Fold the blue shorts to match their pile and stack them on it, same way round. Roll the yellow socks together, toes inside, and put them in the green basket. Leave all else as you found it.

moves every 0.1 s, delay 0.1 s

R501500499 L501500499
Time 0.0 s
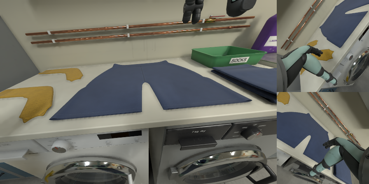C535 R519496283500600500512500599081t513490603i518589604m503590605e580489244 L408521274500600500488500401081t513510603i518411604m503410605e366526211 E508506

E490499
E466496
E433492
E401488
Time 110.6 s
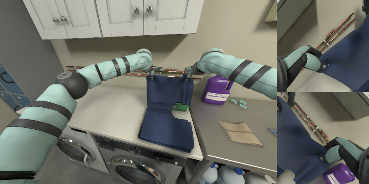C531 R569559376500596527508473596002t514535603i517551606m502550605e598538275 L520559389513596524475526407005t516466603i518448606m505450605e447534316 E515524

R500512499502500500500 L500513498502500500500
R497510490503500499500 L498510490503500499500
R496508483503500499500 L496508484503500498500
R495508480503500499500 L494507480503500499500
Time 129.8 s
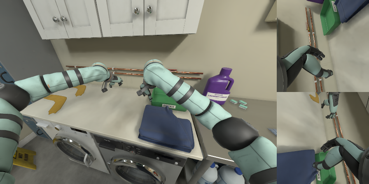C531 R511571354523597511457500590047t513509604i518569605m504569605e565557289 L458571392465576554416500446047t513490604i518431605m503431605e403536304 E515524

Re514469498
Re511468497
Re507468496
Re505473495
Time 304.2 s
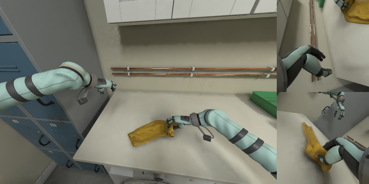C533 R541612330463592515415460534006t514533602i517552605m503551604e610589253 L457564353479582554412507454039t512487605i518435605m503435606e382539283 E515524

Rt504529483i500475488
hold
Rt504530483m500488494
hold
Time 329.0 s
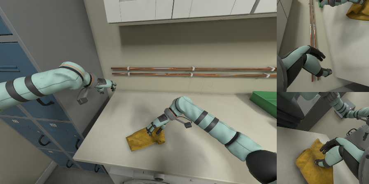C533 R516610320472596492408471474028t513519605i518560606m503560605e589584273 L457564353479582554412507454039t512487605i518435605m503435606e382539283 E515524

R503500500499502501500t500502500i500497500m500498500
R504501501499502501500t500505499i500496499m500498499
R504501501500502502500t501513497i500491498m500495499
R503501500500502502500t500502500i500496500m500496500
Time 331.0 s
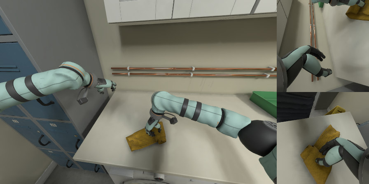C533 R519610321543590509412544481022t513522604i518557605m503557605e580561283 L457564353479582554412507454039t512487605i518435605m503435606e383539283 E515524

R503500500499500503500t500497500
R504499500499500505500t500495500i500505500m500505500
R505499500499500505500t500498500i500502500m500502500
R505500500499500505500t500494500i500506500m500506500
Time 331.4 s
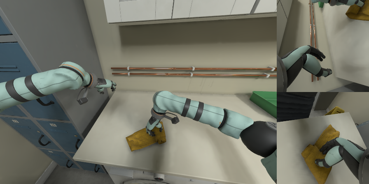C533 R520610322538592508410539480030t513518604i518561605m503561605e582563282 L457564353479582554412507454039t512487605i518435605m503435606e382539283 E515524

R505500500499500505500t500498500i500502500m500502500
R505500500499500505500t500493500i500506500m500507500
R504500500499500505500t500498500i500502500m500502500
R505500500499500506500t500493500i500507500m500507500
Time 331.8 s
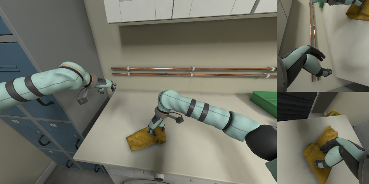C533 R522610322530595507407531480040t512513604i518565605m503566605e585565281 L457564353479582554412507454039t512487605i518435605m503435606e382539283 E515524

R506500501498500508500t500498500i500502500m500501500
R506501501498500509500t500493500i500507500m500507500
R506503500498500510500t500498500i500501500m500502500
R505503500498500510500t500493500i500507500m500507500
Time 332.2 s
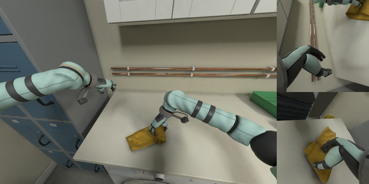C533 R524611323517598504404517479050t512508604i518571605m503571605e589569278 L457564353479582554412507454039t512487605i518435605m503435606e382539283 E515524

R505503501498500510500t500498500i500501500m500501500
R505503500498500511500t500493500i500507500m500507500
R504504500497500512500
R503504500497500514500
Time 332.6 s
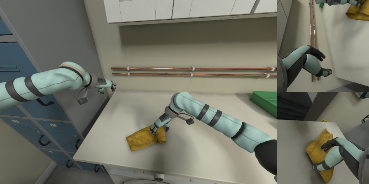C533 R525612323500600500402500479061t512503605i518576606m503576605e592575275 L457564353479582554412507454039t512487605i518435605m503435606e382539283 E515524

R502505500497500516500
R502504500496500517500
R503502500496500517500t500501500i500498500m500498500
R504499501497500516500t501507500i500497500
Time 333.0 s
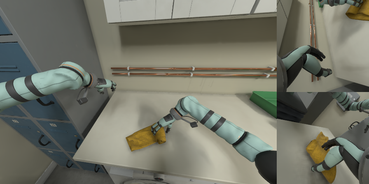C533 R526613324474596494406474480064t512501604i518578605m503578605e593583271 L457564353479582554412507454039t512487605i518435605m503435606e382539283 E515524

R504497501497500516500t500502500i500499500
R504498500497500513500t500505500i500497500m500498500
R504500500498500509500t501515499i499489500m500493500
R504501500499500505500t500503500i500496500m500495500
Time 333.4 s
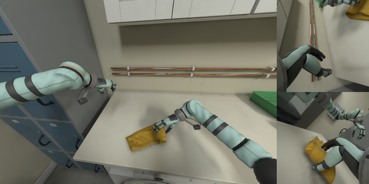C533 R527612324456589490413455481054t513508605i518573606m503575605e593588269 L457564353479582554412507454039t512487605i518435605m503435606e382539283 E515524

R503501500499500503500t500503500i500496500m500495500
R502501499500500501500t500504500i500497500
R501501499501500498500t501520496i500487498m500494499
R500502499501500494500t503533491i499479496m500490498
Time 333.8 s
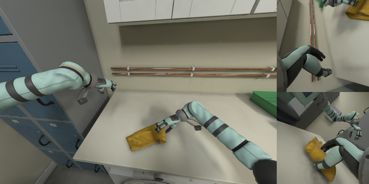C533 R528613324456589490413455481032t513521603i518563605m503568605e593588269 L457564353479582554412507454039t512487605i518435605m503435606e382539283 E515524

R499503498502500492500t503535487i499476493m500486497
R499502498502500492500t502520493i500485496
R499502499501500494500t501506499i500491498m500493500
Rt500499502i500494500m500498501
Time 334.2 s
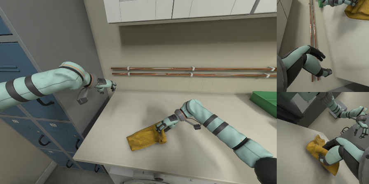C533 R528614324465593492409464480010t514534600i518556604m503559603e593586270 L457564353479582554412507454039t512487605i518435605m503435606e382539284 E515524

Rt500498502i500496500
Rt500498501m500498500
Rt500499501i500498500
Rt500498500m500499500
Rt500498501i500499501
hold
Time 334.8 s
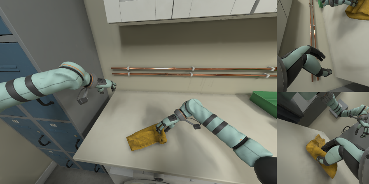C533 R528614324465593492409464480016t513527604i517555605m503558604e593586270 L457564353479582554412507454039t512487605i518435605m503435606e382539284 E515524

Rt500499501i501500500m500500501
hold
hold
Rm500499500
Ri499499500
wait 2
R499500499t500497500i500502500m500501500
R498499498t500496500
R497499498t500495500i500503500
R497499498t500501500i500498500m500496500
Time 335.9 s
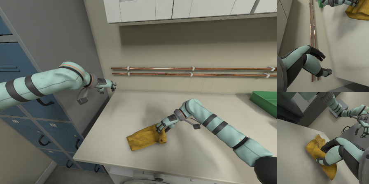C533 R527613324465593492409464480022t513523605i518557605m503558605e593586270 L457564353479582554412507454039t512487605i518435605m503435606e382539283 E515524

Rt501509498i500495499m501497499
R498499499501500501500t502521494i500488497m501494498
R497498499t503532486i499481493m501491496
R497498498t504533482i499478490m500489495
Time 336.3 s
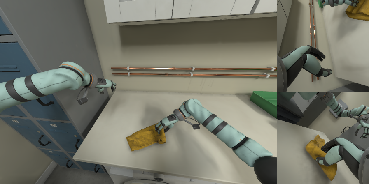C533 R526613324464593493409464480011t513530603i518553605m504555604e593586270 L457564353479582554412507454039t512487605i518435605m503435606e382539283 E515524

R498499498
Rm500489496
R499500499t505529483i499478490m500488496
hold
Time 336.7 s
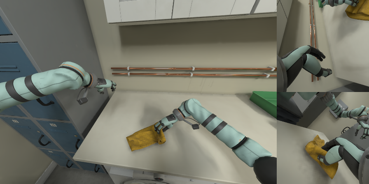C533 R525612324464593493409464480008t513533602i518552604m503555604e593586270 L457564353479582554412507454039t512487605i518435605m503435606e382539283 E515524

Rt505530483i499477490m501487495
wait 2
Rt505531482i500477489m500487495
hold
Ri500477489
hold
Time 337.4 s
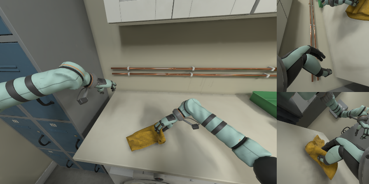C533 R525612324464593493409464480007t512532603i517551605m504554605e593586270 L457564353479582554412507454039t512487605i518435605m503435606e382539283 E515524

Rt505532481m501487494
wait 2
R500500499
R500499499500499498500
R499497498501499495500
R497496498502499493500
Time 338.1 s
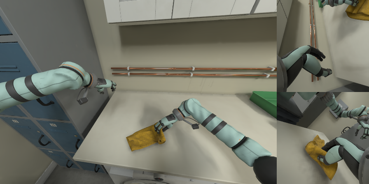C533 R525612324466594492408466479007t512532603i517551605m504553605e593585271 L457564353479582554412507454039t512487605i518435605m503435606e382539283 E515524

R496495498503499491500
R496494498503498488500
R495493497503498487500
R494494497504498486500e496478510
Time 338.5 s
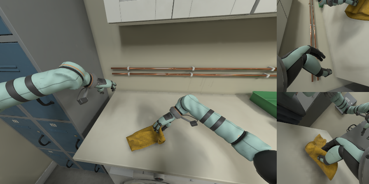C533 R524610323482598496405481476007t512532603i517551605m504553605e592579274 L457564353479582554412507454039t512487605i518435605m503435606e382539283 E515524

R494495497504497484500
R493495497504498484500
R492495496504498485500i500477489
R492496496505498485500m500488495
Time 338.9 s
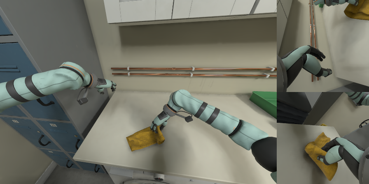C533 R521608323505600502404506473007t513532603i517550604m504552604e588569279 L457564353479582554412507454039t512487605i518435605m503435606e382539284 E515524

R492497496505498485500
R491497495505498485500t505534480i500478489
R491497495505498485500
R491499496505498485500
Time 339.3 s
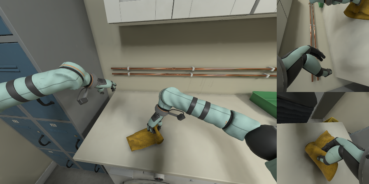C533 R518606321528595509409530471007t512531604i517549604m504551604e582561283 L457564353479582554412507454039t512487605i518435605m503435606e382539284 E515524

R491500496505498485500t505535480
R491501495505498485500
R491502495505498485500
R491502496506498485500i499479490
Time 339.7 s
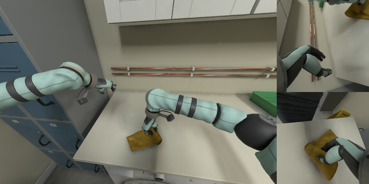C533 R515606320549585517420552472007t513531604i518549604m504551604e572555286 L457564353479582554412507454039t512487605i518435605m503435606e382539283 E515524

R491503496506498485500t505534481m500489496
R491504495506498485500t505533482i499480491
R491504495506498485500m500490496
R491505495505498486500t504532483i500481491
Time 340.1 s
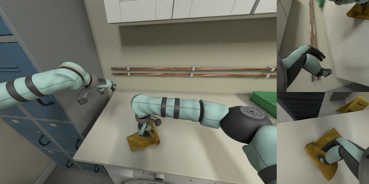C533 R511607319569567527437574476007t513530604i517548604m503550604e560550287 L457564353479582554412507454039t512487605i518435605m503435606e382539284 E515524

R491507495505498487500t504531485i500483492m501492497
R492507496505498489500t503529486i500484493
R494506496504498491500t503528488i501485494m501493498
R496505496503498493500t503527488
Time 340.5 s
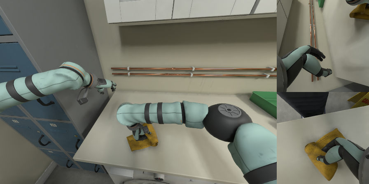C533 R508610318579552533452585479007t514529605i520547604m504550604e549549287 L457564353479582554412507454039t512487605i518435605m503435606e383539284 E515524

R497504497503499495500t502525489i497488495
R498502498502500497500t501523491i496489496m499494498
Rt501520493i497491497m499495498
Rt501518493i498492497
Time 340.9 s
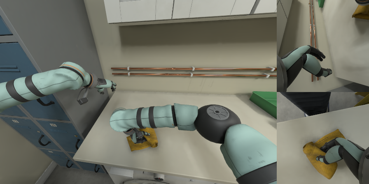C533 R507611317581547535457588482008t513529605i518548605m503550605e546549286 L457564353479582554412507454039t512487605i518435605m503435606e383539284 E515524

Rt501516495m500496499
Rt501514496i500494498m500497499
Rt501513496
Rt501512496i500495498
R500501499t501511497i499496499m500498500
R496502497t500509497
R490503494499499501500t500505498i499499500m500499500
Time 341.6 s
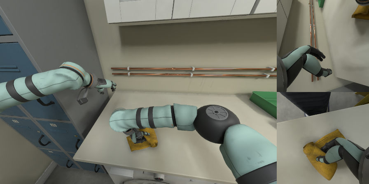C533 R506611317581547535457588481009t513528605i518550606m503551606e545549286 L457564353479582554412507454039t512487605i518435605m503435606e382539284 E515524

R491502494497500505500t500500499i500501500m501500500
R495500497496501511500t500501499i500500499m501499499
R498498498495501514500t500497499i500504499m501503499
R500498499494500514500t500500499i500501499m500501499
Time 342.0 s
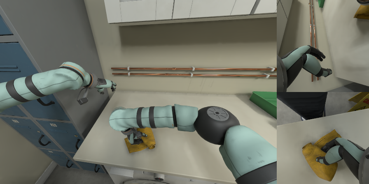C533 R502612315574560531445580477013t513526605i518551605m504551605e549551287 L457564353479582554412507454039t512487605i518435605m503435606e383539284 E515524

R500498499494500514500t500495499i500506500m500506500
R499499498494501514500t500498499i500504500m500504500
R498499498494501514500t500493499i500507500m500507500
R497499497494500515500t500496500i500502500m500502500
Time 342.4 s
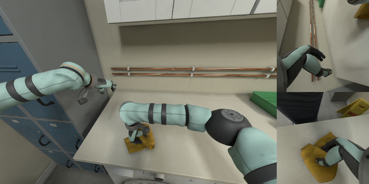C533 R501612315557579524427561469025t512521604i518558605m504558605e558555287 L457564353479582554412507454039t512487605i518435605m503435606e382539284 E515524

R496499497494500516500t500495500i500504500m500504500
R496499497494500516500t500498501
R497499497493500515500t500498500i500503500m500503500
R499499498493500515500
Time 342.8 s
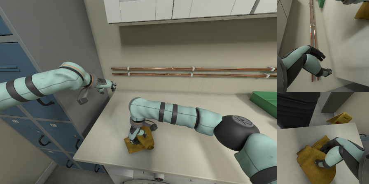C533 R498611314536592515415539464031t512517604i518561605m504561605e565562286 L457564353479582554412507454039t512487605i518435605m503435606e382539284 E515524

R500499499494500515500t501500500
R501499499494500516500
R501498500494500516500
R501498500493500515500
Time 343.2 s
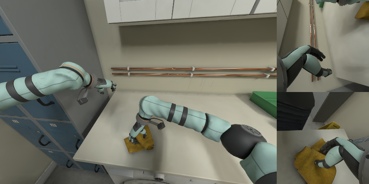C533 R498611314515599507409517462032t513517604i518562605m504562605e572570284 L457564353479582554412507454039t512487605i518435605m503435606e382539284 E515524

R502498499493500515500
R503498499494500515500
R502498500494500515500
R502499500494500515500
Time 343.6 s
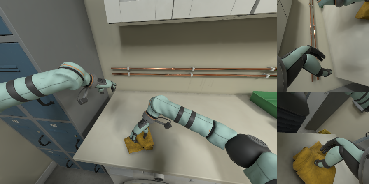C533 R498610314492600497408491461032t513517604i518562605m504562605e576577281 L457564353479582554412507454039t512487605i518435605m503435606e382539284 E515524

R502499499495500513500
R502499499496500510500
R501500499497500506500t500500501
hold
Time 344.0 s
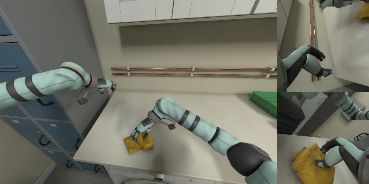C533 R498609314476597490411474463032t513517605i518562605m504562605e578583278 L457564353479582554412507454039t512487605i518435605m503435606e382539284 E515524

R500501499
hold
hold
hold
Rt500501499
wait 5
Rt500499500
hold
hold
hold
R501500499t500501500i500499500m500499500
R502500500500501501500t500505500i500497500m500498500
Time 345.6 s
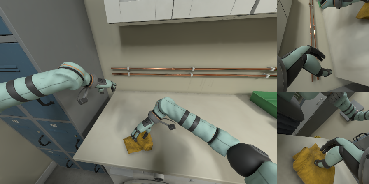C533 R498609314477597490411475463032t513517604i518562605m504562605e578583278 L457564353479582554412507454039t512487605i518435605m503435606e382539284 E515524

R503501501t500502500i500499500
R503501501499501502500t500505500i500497500m500498500
R503501501499502502500t501516496i500490498m500494498
R504501502499502502500t500503500i500496500m500495500
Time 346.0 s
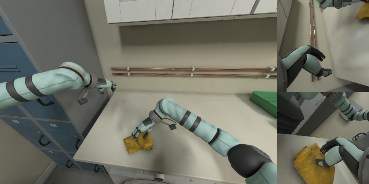C533 R499609315474596490411472465022t513523604i518558605m504559605e579584278 L457564353479582554412507454039t512487605i518435605m503435606e382539284 E515524

R504500502499502503500t500502500i500497500
R503500501499502502500t499498502i500499501m500497501
R502501500501502498500t500499500i500499500m499500500
R501501500503502493500t501509497i500493498m500496498
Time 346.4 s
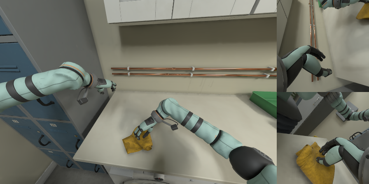C533 R500609316472595489410470468015t513526604i518554605m504554605e580584277 L457564353479582554412507454039t512487605i518435605m503435606e382539284 E515524

R500500499504501488500t500499500i500499500m500499500
R499500499506500485500t500505499i500497499m500498499
R498500499506500484500t501512496i500492498m500496499
R498500499506500483500t502521491i499487495m500493497
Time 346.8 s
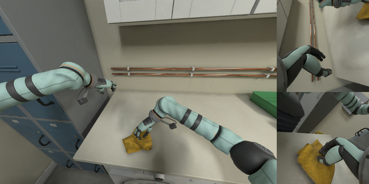C533 R500610316494600498406493467006t514532602i518549604m503552604e578577280 L457564353479582554412507454039t512487605i518435605m503435606e382539284 E515524

R498500498506500483500t501513495i499492497m500495499
R498500498506500483500t500505499i500497499m500498500
R498500499506499483500t501499501i500499500m500502501
R499500499506500483500t500491503i501504501m500505501
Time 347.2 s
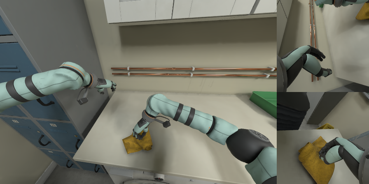C533 R500610316517598506407518467000t513540600i517547603m503547603e573567284 L457564353479582554412507454039t512487605i518435605m503435606e382539284 E515524

R499500498506500484500t500485504i500507502m500507502
R499501498506500485500m500505502
R500501499504500490500t500488502i500508501m500506501
R501500500502500496500t500495501i500505501m500503501
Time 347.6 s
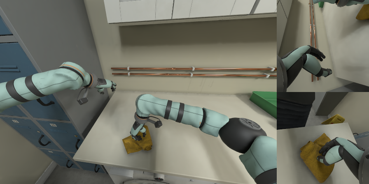C533 R501610316540590514415543470016t513525604i518553605m503554605e566560286 L457564353479582554412507454039t512487605i518435605m503435606e383539284 E515524

R502500500500500501500t500493500i500509500m500507500
R504499500499500504500t500498500i500505500m500504500
R505500501498500505500t500493500i500510500m500509500
R505500501498500504500t500498500i500506500m500505500
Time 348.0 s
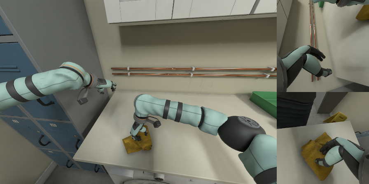C533 R501610317538592514414540470026t513521604i518560605m504559605e568561286 L457564353479582554412507454039t512487605i518435605m503435606e382539284 E515524

R504500501498500504500t500493500i500510500m500510500
R504500500499500505500t500497500i500506500m500506500
R505500500499500505500t500492500i500510499m500510500
R506500501498500505500t500496500i500505500m500506500
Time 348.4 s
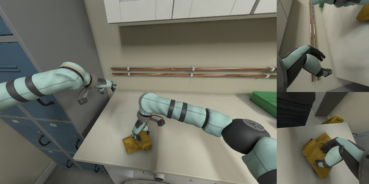C533 R503610317530595511411532469042t513515604i518569605m504568605e572563285 L457564353479582554412507454039t512487605i518435605m503435606e382539284 E515524

R506501501497500507500t500492500i500508499m500509500
R505502501497500509500t500496500i501504500m500506500
R506502501497500510500t500493500i501507500m500509500
R506502501497500510500t500496500i500502500m500505500
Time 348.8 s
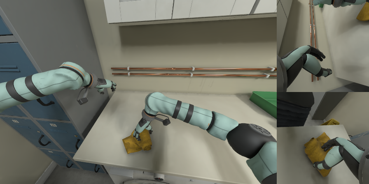C533 R505610318520598507408521468054t513509604i518576605m504576605e576568283 L457564353479582554412507454039t512487605i518435605m503435606e382539284 E515524

R505503501496500510500t500493500i500505500m500508500
R505504501496500510500i500502500m500505500
R504504501496500511500t500495500i500504500m500505500
R503504501496500513500
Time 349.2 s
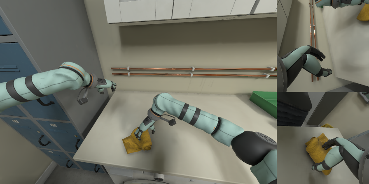C533 R507611319504600501406504467067t513502605i518581605m504583605e580574281 L457564353479582554412507454039t512487605i518435605m503435606e382539284 E515524

R503505501495500515500i500501500m500501500
R503506501494500516500i500498501m500498500
R503503501494500517500i500496501m500495501
R503500501494500517500t500502500i500494501m500494501
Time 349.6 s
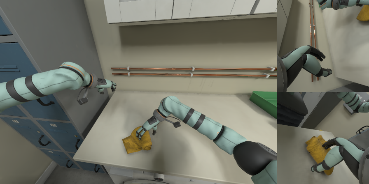C533 R507613319480598493408479467070t513500605i518582605m504584605e582583277 L457564353479582554412507454039t512487605i518435605m503435606e382539284 E515524

R504498502495500516500m500494500
R504498503495500514500t500505500i500496500m500495500
R504499503496500510500i500497500m500495500
R504501501498500505500t500505500i500497500m500495500
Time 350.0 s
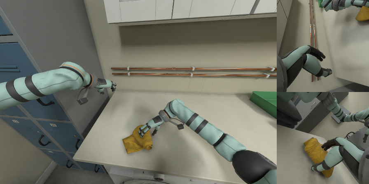C533 R508612321458590485416456470061t513503605i518576606m504577605e581588275 L457564353479582554412507454039t512487605i518435605m503435606e382539284 E515524

R503502500500500502500t500504500i500496500m500495500
R502502499t500504500m500495500
R501502499501500496500t500504500i500496500m500496500
R500502499503500492500t500504500i500496500m500496500
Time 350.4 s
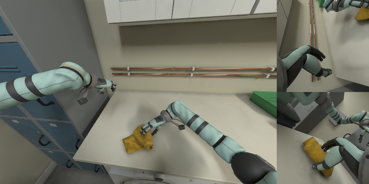C533 R509613321456588485417453470051t513508605i518572606m504571605e581588275 L457564353479582554412507454039t512487605i518435605m503435606e382539284 E515524

R499503498503500492500i500496500
R499502498502500494500t500505500i500498500
R500501499t501515498i499491499m500494499
R500501499501500499500t500502500i500498500m500499500
